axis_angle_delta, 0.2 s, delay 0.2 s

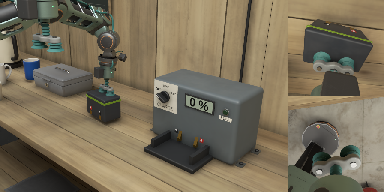R 460 63 369, 0 0 -100, 79 -61 0, 40. L 535 550 98, -8 -4 -100, -61 79 1, 0. Camera 621 -578 510, 4 93 -35, 100 -4 1

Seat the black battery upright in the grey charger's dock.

right position: -0.5 -0.6 0.2; rotation: 0.78 -0.62 -0.06 0.4
left position: 1.8 -7.7 4.5; rotation: 0.11 -0.03 0.99 31.5
